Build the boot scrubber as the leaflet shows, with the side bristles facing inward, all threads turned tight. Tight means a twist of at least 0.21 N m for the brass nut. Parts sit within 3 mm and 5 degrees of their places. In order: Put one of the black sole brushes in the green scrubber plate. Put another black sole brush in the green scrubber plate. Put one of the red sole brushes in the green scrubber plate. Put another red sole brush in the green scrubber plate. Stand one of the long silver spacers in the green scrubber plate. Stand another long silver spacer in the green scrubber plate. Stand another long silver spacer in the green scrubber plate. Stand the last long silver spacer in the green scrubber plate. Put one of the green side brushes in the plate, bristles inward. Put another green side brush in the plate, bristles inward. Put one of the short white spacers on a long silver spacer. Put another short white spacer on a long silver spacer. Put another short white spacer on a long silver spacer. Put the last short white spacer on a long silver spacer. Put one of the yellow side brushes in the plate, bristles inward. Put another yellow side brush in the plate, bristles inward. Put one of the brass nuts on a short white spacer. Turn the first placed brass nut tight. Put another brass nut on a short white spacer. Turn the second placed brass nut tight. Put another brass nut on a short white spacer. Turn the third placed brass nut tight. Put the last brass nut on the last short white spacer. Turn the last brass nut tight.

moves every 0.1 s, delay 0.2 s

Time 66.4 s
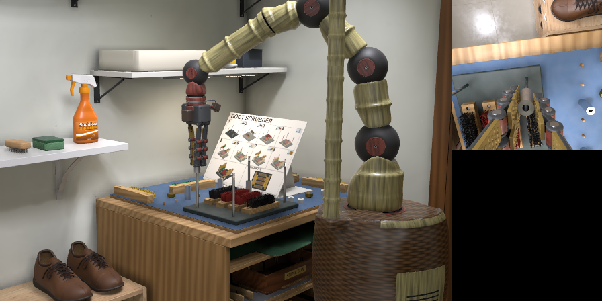C509 R477585733501600499434501575020e567469704

R502513499
R502522499
R501527499
R502531499
R502532499
R502531499
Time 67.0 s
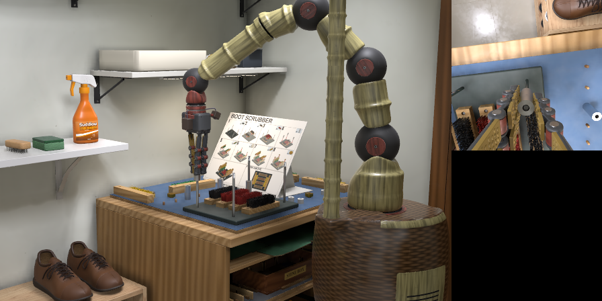C509 R477595733501600499434501575020e562472706

R501529499
R501525499
R501520499
R502514499
R502510499
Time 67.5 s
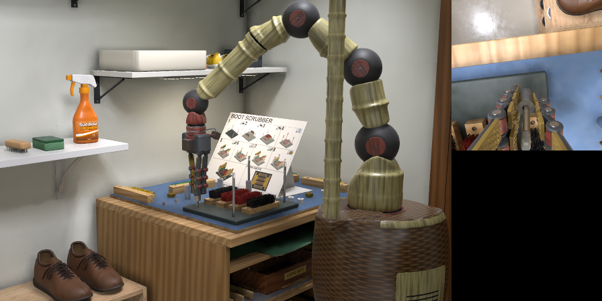C509 R477611733501600499434501576020e556477708

hold
hold
hold
R502499500499500500512
hold
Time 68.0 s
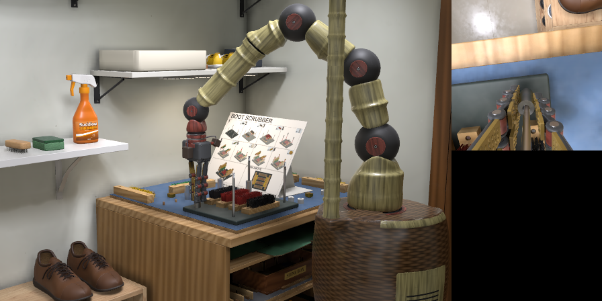C509 R477614733501600500435501576020e555478708

hold
hold
R501499499
hold
hold
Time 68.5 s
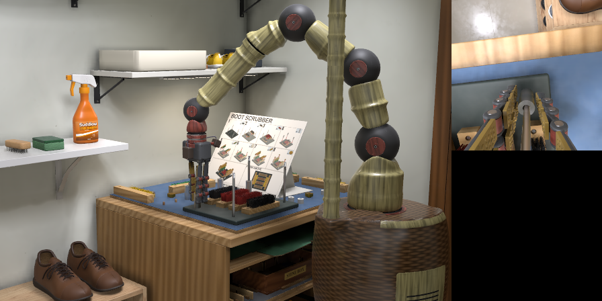C509 R477615732501600499435502576032e554478709

hold
R501486500
R501472500
R501456500
R502448499
R501441500
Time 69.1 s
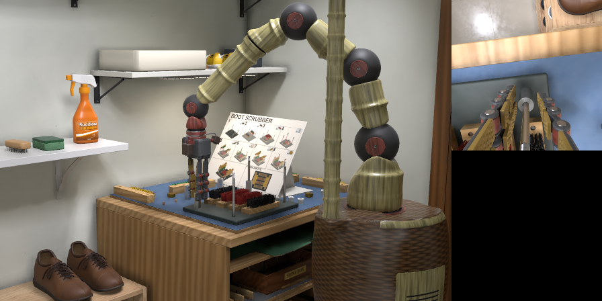C509 R477608733501600499434501576032e559475707

R500442503
R495456520
R490476538499500499508
R488501551
R487517554500500500500
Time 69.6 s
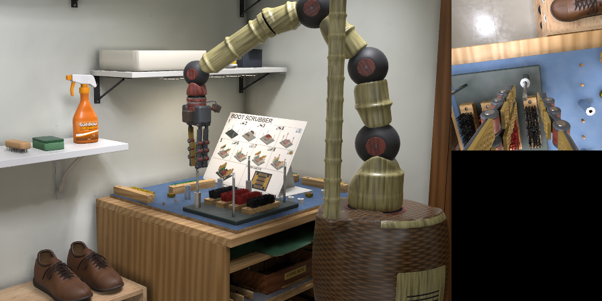C509 R476583739500600498434501575032e565470708

R489529551501500501500
R490532547502500502500
R492533543
R492532539502500501500
R493529531502500500500
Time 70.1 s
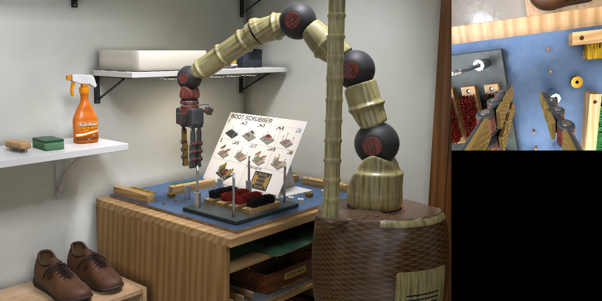C509 R470594763500600498434501575040e553480721

R495526523
R498519513
R500514507
R501506502
R502502500
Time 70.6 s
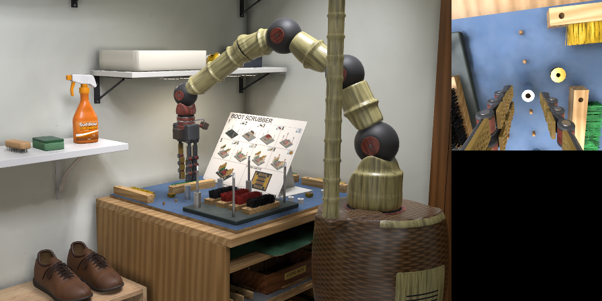C509 R466607775500600499434501575040e547488728

hold
hold
R502506499
R503514499
R504520499
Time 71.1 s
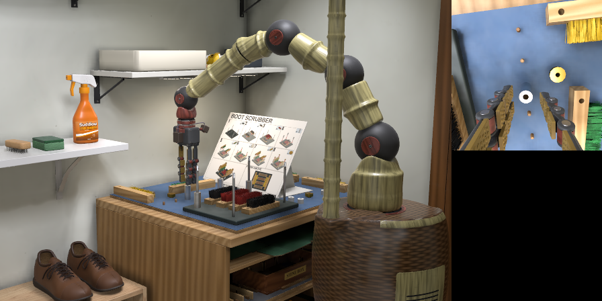C509 R467609776500600500434500576040e546489729

R502517500
R502513499
R501507499500500501472
R502503499
R502501500
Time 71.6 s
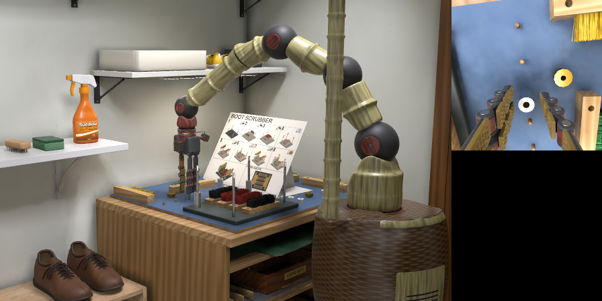C509 R467617776500600500434500576040e544492730

hold
hold
hold
R501498499
hold
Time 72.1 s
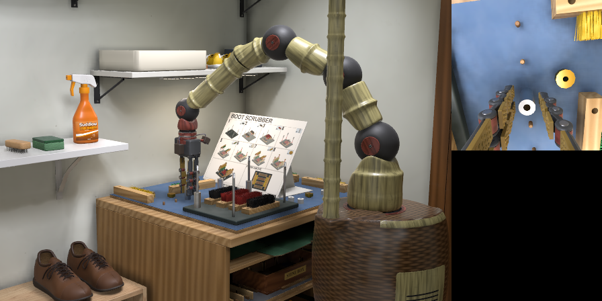C509 R467619776499600500434500576029e544492730

hold
hold
R502485498
R504472495
R512463479501500500500
